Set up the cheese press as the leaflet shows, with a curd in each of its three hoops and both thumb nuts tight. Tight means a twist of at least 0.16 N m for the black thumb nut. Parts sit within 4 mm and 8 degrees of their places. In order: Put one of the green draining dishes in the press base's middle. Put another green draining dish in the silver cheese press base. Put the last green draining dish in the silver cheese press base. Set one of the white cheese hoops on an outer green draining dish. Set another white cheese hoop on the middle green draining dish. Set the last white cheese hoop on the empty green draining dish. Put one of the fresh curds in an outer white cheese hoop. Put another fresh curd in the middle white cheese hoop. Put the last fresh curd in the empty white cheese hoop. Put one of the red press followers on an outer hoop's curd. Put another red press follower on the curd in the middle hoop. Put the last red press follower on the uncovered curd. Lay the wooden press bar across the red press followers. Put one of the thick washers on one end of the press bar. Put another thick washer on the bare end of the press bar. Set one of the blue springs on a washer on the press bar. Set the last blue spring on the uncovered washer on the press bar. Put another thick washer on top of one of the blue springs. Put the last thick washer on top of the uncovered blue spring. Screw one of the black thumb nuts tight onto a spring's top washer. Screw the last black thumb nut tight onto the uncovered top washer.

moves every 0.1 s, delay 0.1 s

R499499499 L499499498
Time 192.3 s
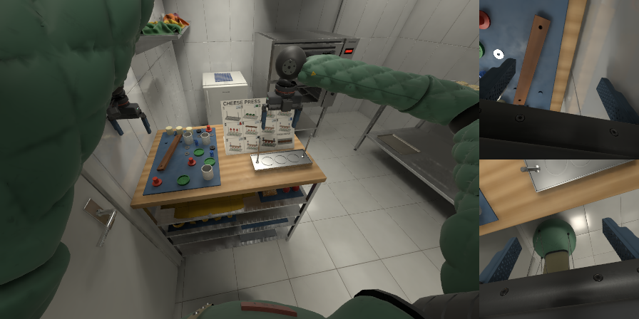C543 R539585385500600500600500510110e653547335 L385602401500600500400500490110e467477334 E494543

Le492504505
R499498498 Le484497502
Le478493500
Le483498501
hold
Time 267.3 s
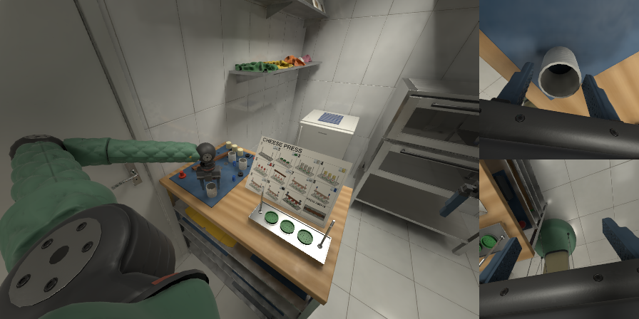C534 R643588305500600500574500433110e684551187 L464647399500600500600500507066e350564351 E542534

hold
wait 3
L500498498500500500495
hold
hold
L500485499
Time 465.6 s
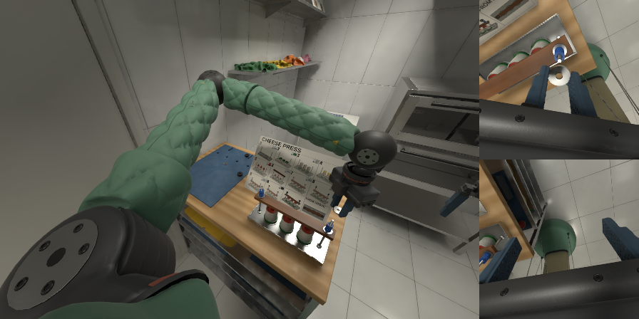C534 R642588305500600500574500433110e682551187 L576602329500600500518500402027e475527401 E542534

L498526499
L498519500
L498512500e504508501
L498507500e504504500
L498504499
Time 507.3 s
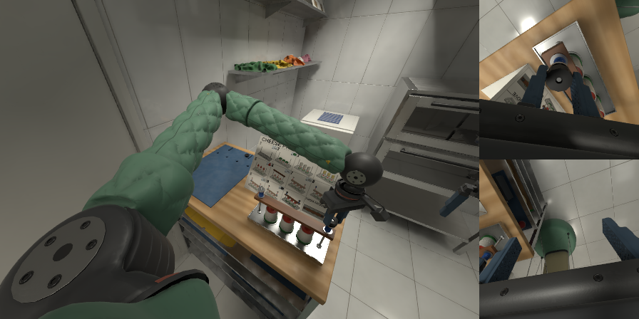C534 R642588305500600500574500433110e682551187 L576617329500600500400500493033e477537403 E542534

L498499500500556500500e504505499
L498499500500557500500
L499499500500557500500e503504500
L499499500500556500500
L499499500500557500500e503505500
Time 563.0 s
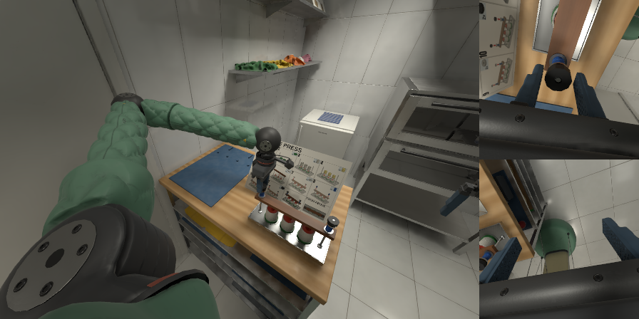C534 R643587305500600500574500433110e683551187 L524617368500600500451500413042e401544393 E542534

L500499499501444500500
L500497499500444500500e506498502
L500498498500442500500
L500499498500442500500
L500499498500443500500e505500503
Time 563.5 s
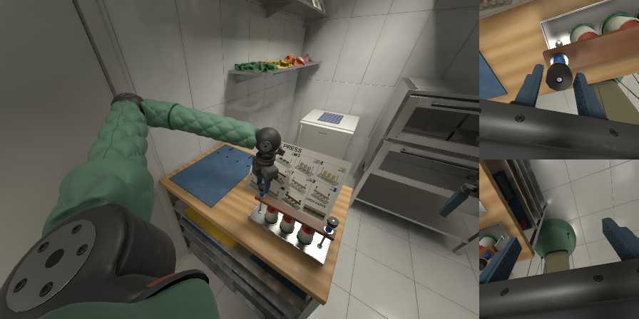C534 R643588305500600500574500433110e683551187 L524617368500600500550500413042e401543393 E542534

L500499499500444500500
L500498499501444500500e505498503
L499499499501444500500
L500498499500444500500e506498502
L500498498500447500500
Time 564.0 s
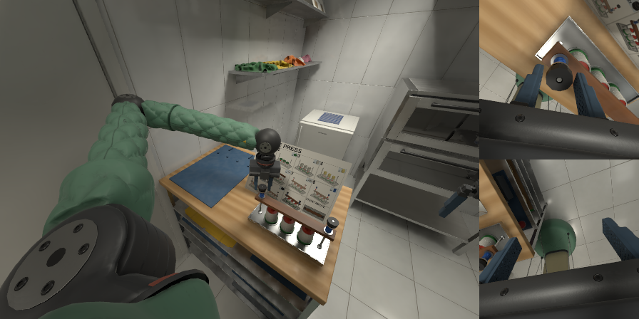C534 R643588305500600500574500433110e683551186 L524618368500600500600500498042e401545393 E542534

L500498498500454500500
L500499498500465500500
L500499499500476500483e506499503
L500498499500487500500
L500498499500495500500
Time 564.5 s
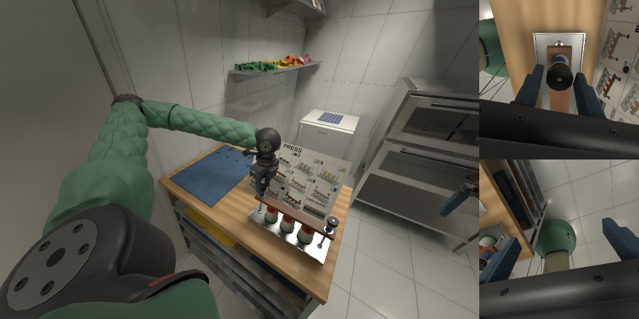C534 R643588305500600500574500433110e683551187 L524617368500600500575500566042e401544393 E542534

hold
hold
L500499498500512500500
L500499498500529500500
L500499498500543500500e506498502
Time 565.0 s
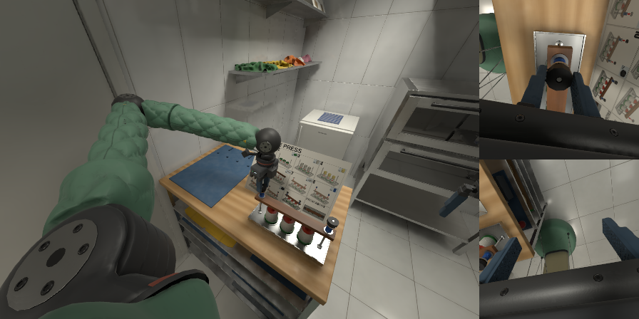C534 R643588305500600500574500433110e683551187 L524617368500600500576500566033e401544393 E542534

L500499498500550500500
L500499498500554500500e506499503
L500499498500556500500
L500499498500557500500
L500499498500556500500e506498502
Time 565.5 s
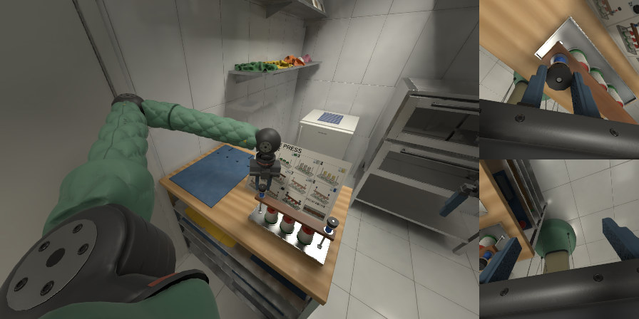C534 R643588305500600500574500433110e683551187 L524618368500600500598500481033e402544393 E542534

L500499498500555500500
L500499498500556500500
L500499498500556500500e505501503
L500499498500557500500
L500499498500556500500e505499503
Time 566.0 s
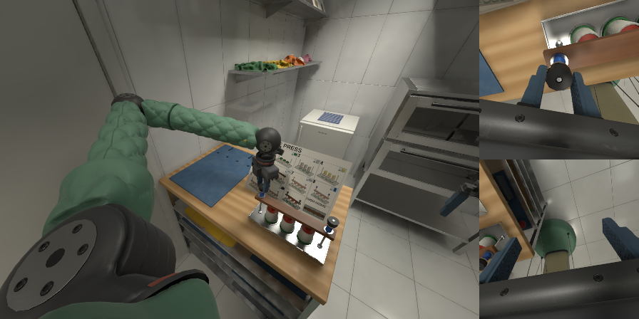C534 R643588305500600500574500433110e683551187 L524617368500600500535500406033e402544393 E542534

L500499498500555500500
L500499498500555500500e506497502
L500499498500557500500
L500499498500556500500
L500499498500555500500e505501503
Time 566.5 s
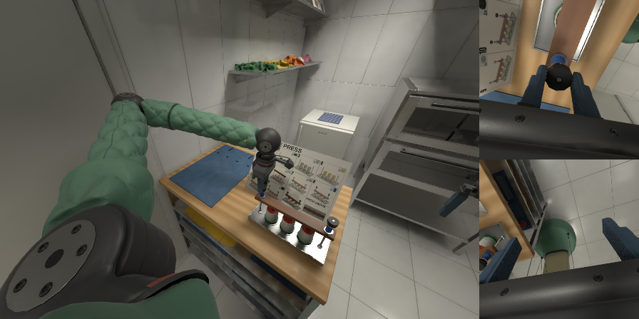C534 R643588305500600500574500433110e683551186 L524617368500600500438500421033e402543393 E542534

L500499498500555500500
L500499498500556500500e506497502
L500499498500555500500
L500499498500551500500
L500499498500545500500
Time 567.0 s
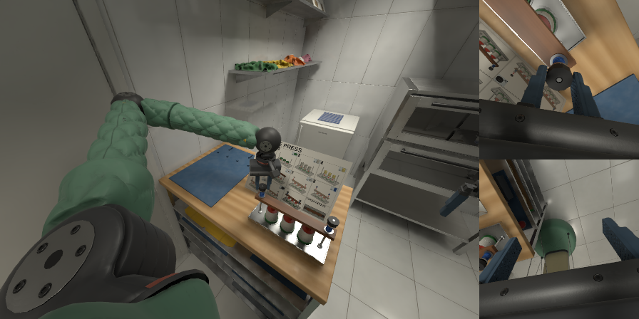C534 R643587305500600500574500433110e683551187 L524616368500600500401500510033e402543393 E542534

L500499498500538500500e507498503
L500499498500532500500
L500499498500526500500
L500499498500522500500
L500499498500519500500
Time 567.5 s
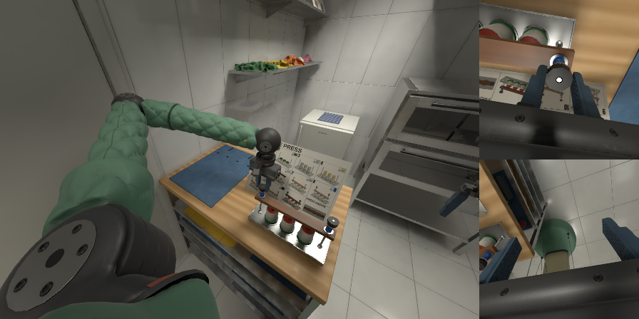C534 R643588305500600500574500433110e683551187 L524617368500600500427500569033e402544393 E542534

L500499498500516500500
L500499498500512500500
L500499498500510500500e505498503
L500499498500507500500
hold
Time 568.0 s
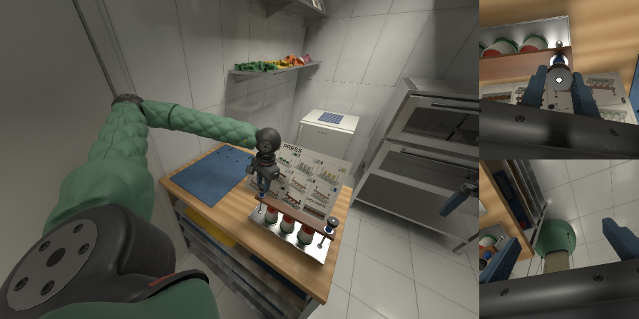C534 R643588305500600500574500433110e683551186 L524617368500600500447500585033e401544393 E542534

hold
hold
L500499498500501500510
hold
hold
hold
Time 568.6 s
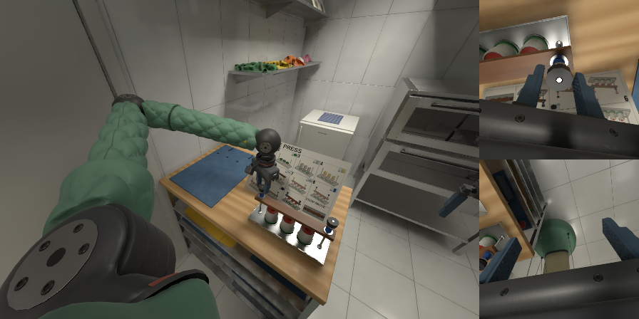C534 R643588305500600500574500433110e683551186 L524618368500600500450500586043e402544393 E542534

L500498499500500500500
hold
hold
L499488498
L499475498500500500537
L498463499
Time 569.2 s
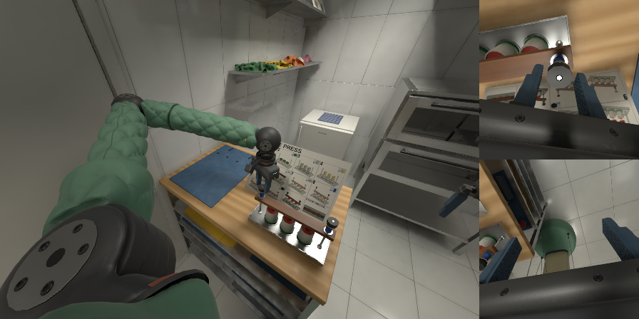C534 R643588305500600500574500433110e683551186 L524615368500600500450500587043e401544392 E542534

L495457502e497488497
L486459509e487490492
L477465516
L471475521
L470482521
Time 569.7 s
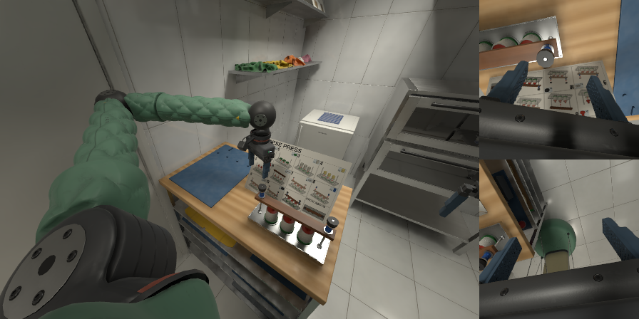C534 R642588305500600500574500433110e683551187 L517595373500600500450500587080e393540388 E542534

L476488517
L485492511
L493495504
hold
hold
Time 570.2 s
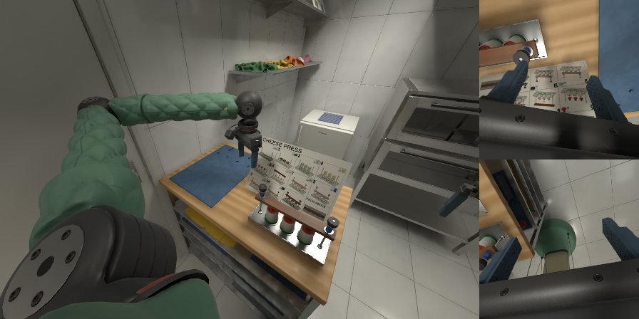C534 R643588305500600500574500433110e684551186 L508591380500600500450500587080e382544382 E542534

hold
hold
hold
hold
L500499498
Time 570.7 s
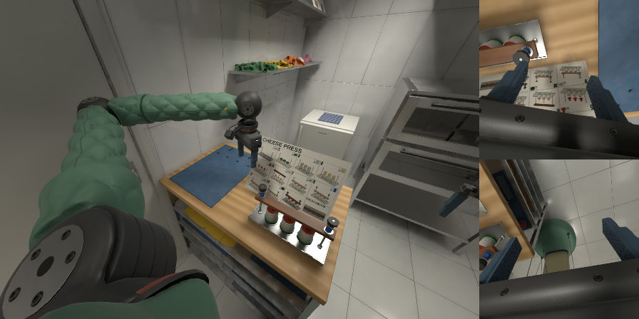C534 R643588305500600500574500433110e683551187 L508591380500600500450500587080e382544382 E542534

hold
hold
hold
hold
hold
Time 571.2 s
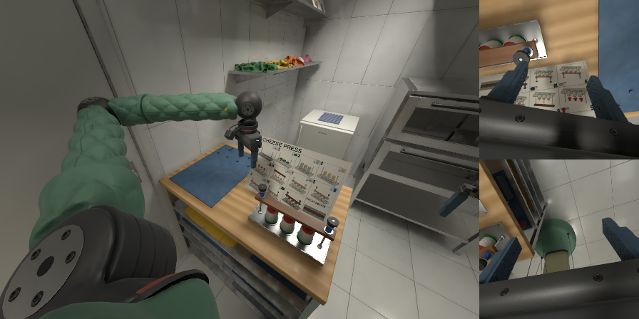C534 R643588305500600500574500433110e683551187 L508591380500600500450500587080e382544382 E542534

hold
hold
hold
hold
hold
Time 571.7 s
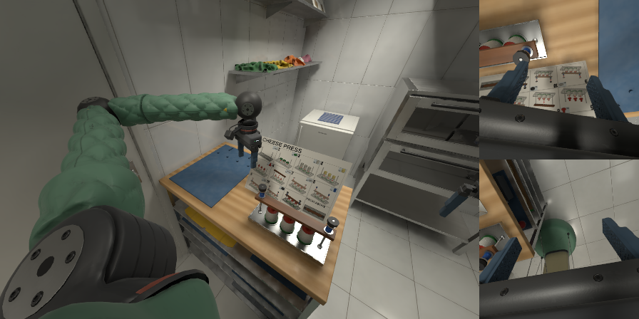C534 R643588305500600500574500433110e683551187 L508591380500600500450500587080e382544382 E542534

done
